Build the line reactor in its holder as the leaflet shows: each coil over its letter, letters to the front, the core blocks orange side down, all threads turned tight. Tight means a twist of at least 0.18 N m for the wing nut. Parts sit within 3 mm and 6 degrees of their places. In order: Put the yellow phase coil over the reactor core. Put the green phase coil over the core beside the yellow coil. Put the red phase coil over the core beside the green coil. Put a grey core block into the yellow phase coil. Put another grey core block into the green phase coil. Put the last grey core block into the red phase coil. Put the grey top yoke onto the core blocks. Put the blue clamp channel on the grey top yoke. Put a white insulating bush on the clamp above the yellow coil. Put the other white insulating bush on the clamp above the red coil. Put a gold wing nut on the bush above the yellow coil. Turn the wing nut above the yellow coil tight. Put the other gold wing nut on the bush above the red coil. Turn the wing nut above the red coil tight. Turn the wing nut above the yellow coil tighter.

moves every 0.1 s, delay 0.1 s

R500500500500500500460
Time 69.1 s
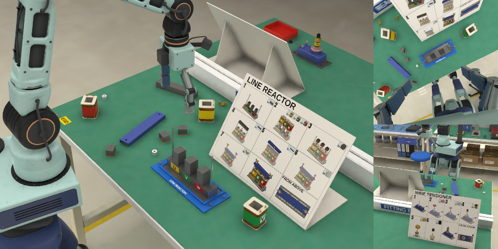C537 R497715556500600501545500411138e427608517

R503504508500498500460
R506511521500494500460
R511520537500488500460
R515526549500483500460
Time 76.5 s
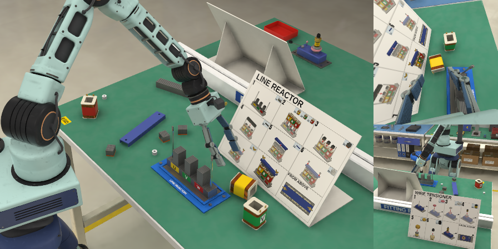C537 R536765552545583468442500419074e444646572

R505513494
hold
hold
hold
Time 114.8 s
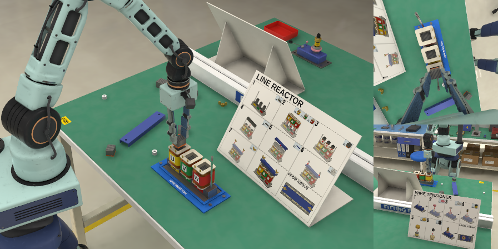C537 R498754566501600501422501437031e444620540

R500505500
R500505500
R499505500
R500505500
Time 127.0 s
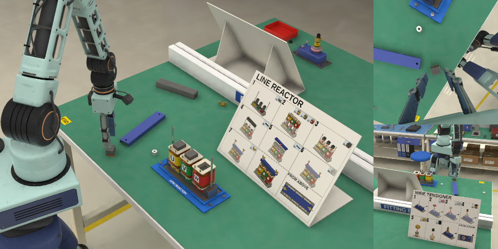C537 R441774589500600500487500401052e428624556

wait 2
R500510500
R500519500
R500519500
R500513500
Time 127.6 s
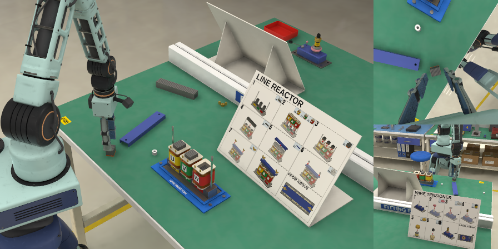C537 R441778589500600500487500401052e430627559

R500507500
hold
hold
R500500499500500500466
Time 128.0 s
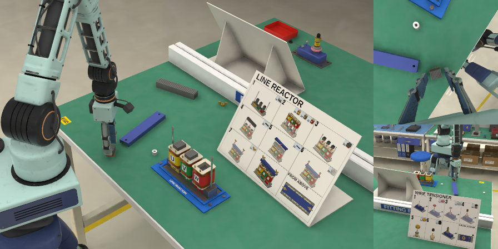C537 R441782589500600500487500401052e431629562

hold
hold
hold
hold
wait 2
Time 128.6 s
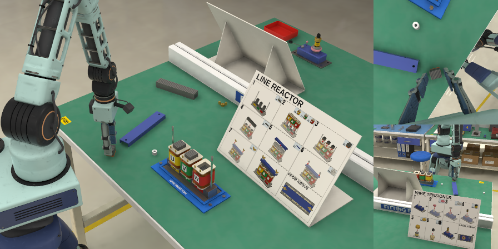C537 R441782589500600500487500401045e431629562

hold
hold
hold
R502488499
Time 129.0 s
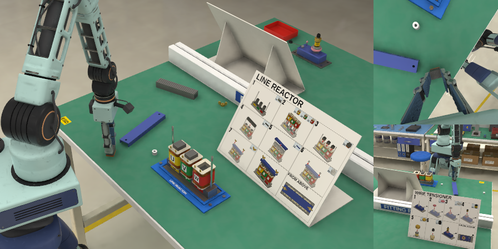C537 R441782589500600500487500401031e431629562

R505476495
R515469481500503500500
R526468468500507500500
R532471459500511501500
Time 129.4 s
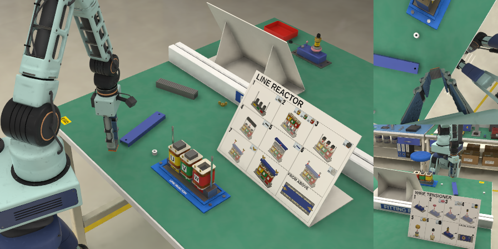C537 R445772583500600501484501401031e430623553

R535475455499514501500
R538477456499515500500
R541477459499517499500
R544477463499517499500
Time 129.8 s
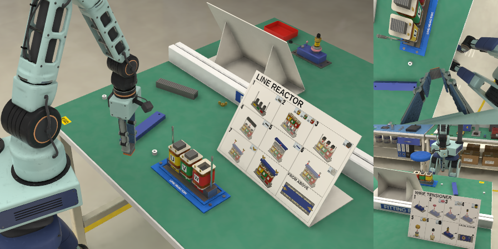C537 R461760564499600501463501407031e433614534

R547477468499517500500
R552476474499518500500
R555476480499517499500
R557477485499516499500
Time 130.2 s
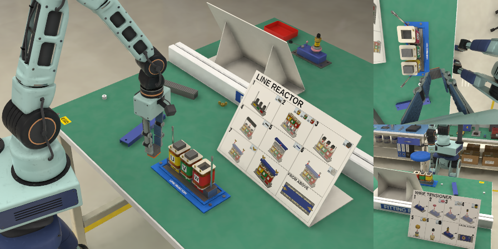C537 R483750550499600501440500420031e434611524

R557479489499515499500
R558483491499513499500e525510503
R555491492500510499500
R541510494
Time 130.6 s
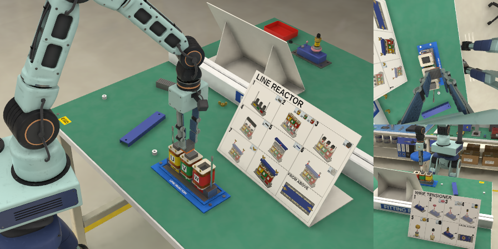C537 R508741545500600500424500435031e442614525

R523525497500502499500
R509527499
R502519500
R499510500
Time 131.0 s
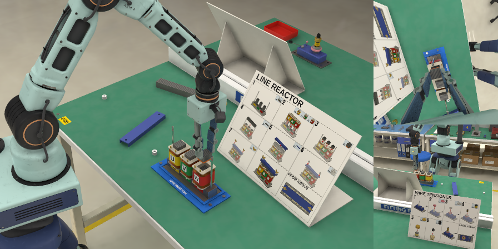C537 R517750544500600500422500437031e454621528

hold
hold
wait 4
R500501500
R500503500
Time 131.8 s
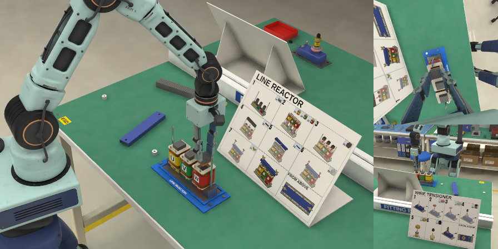C537 R517752544500600500422500437031e455622529

R500505500
R500505500
R499505500
R499505500
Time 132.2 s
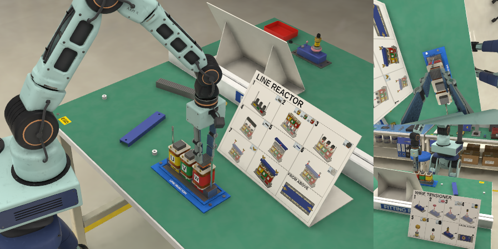C537 R517754544500600500422500437031e456622529

R500505500
R500504500
R500504500500499500500
R500505500
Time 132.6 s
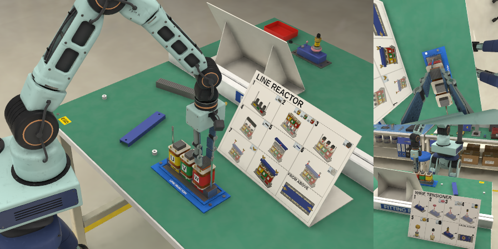C537 R517756544500600500422500437031e457623529

R500505500
R500505500
R500503500
R500501500
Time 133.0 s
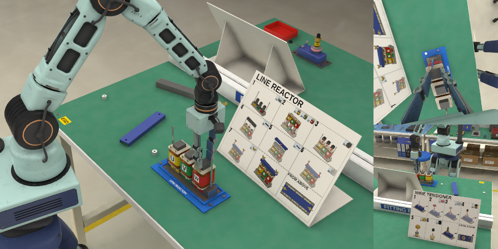C537 R517759544500600500423500437031e458624530

hold
hold
R500500500500500500510
hold
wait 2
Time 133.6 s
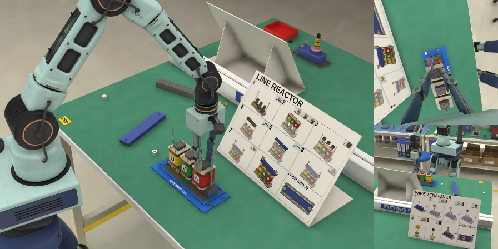C537 R517759544500600500423500437041e459625530

hold
hold
R500488500
R500479499
R499484499
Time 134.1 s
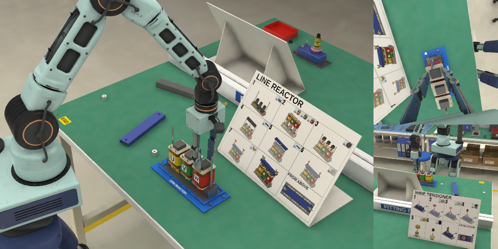C537 R517757544500600500423500437042e458624530

hold
hold
hold
hold
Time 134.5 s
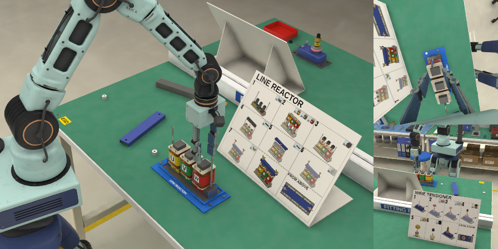C537 R517753544500600500423500437042e455622529

B504504506
B511512517
B519521528
B525527536
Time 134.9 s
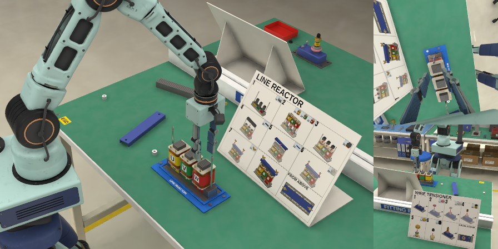C537 R516753549500600501424500435042e456622532

B528530541
B529531543
B527530541
B524527536
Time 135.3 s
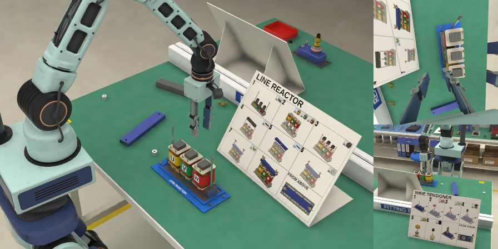C537 R514753579500600500433500426042e456622555

B518520527
B511511517
hold
hold
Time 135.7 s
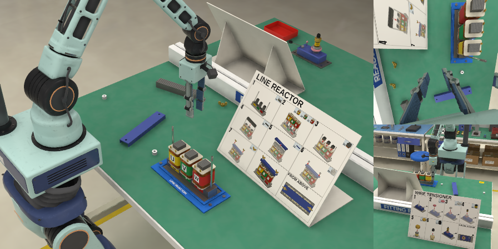C537 R510753601500600500439500421042e454622572

hold
hold
R500500501
hold
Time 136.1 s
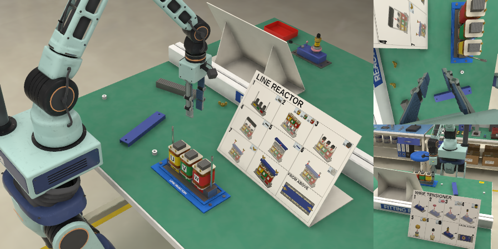C537 R510753600500600500439500421042e454622572

hold
R497503513500500500512
R495505527500499500500
R492508541500498500500
R490510551500498500500
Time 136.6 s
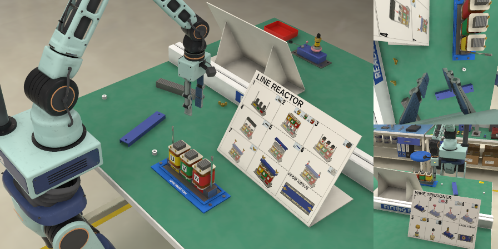C537 R509754606500600500440500420050e454624575

R488512557500498500500
R488512558500497500500
R488511557501497500500
R488511558501497500500
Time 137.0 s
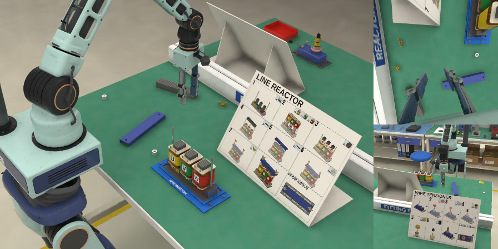C537 R505759630499600499443499418054e454632588

R488512558501497500500
R489512558501497499500
R489511558501498499500
R489512556501498500500
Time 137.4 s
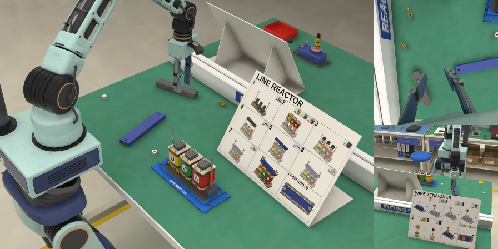C537 R499764659500600499447499415054e453648604

R490513551
R492513542501499500500
R494514528
R497516515
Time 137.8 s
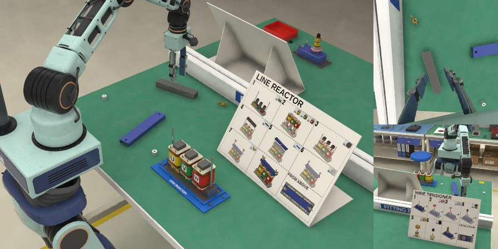C537 R495770679499600499448499414054e452664614

R500510507
hold
hold
hold
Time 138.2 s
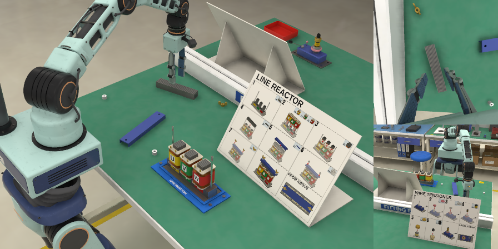C537 R495773682499600500448499414054e453667615

hold
hold
hold
R500514498
R499528497500500499500
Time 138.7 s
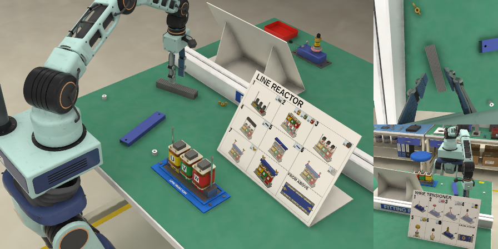C537 R495775682499600500448500414054e453667615

R499529498
R500520500
R501511500
hold
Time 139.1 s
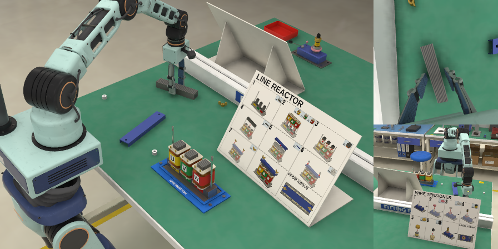C537 R495785681500600500448500414054e453672616

hold
R499500500500500500464
hold
R500500500
hold
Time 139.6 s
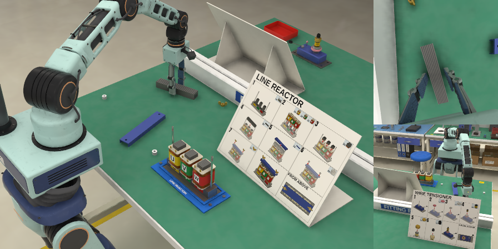C537 R495785681500600500448500414047e453672617

hold
hold
hold
hold
R500488497
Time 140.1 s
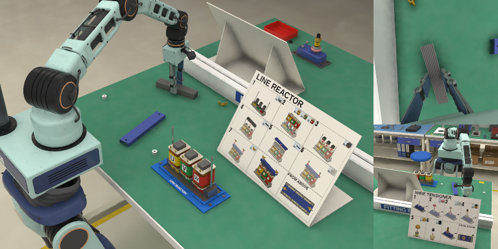C537 R495785681500600500448500414032e453672617

R501476492
R504464477501501500500
R505459458501502500500
R506464444500504500500
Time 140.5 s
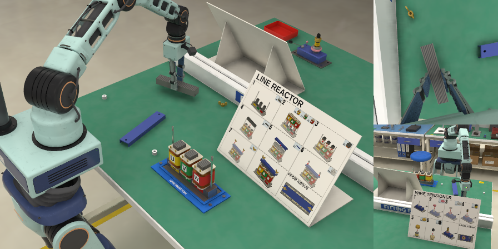C537 R496774671500600501447501415032e452656610

R506469440499505500500
R507474439499505501500
R507475441499505501500
R507475441499505500500
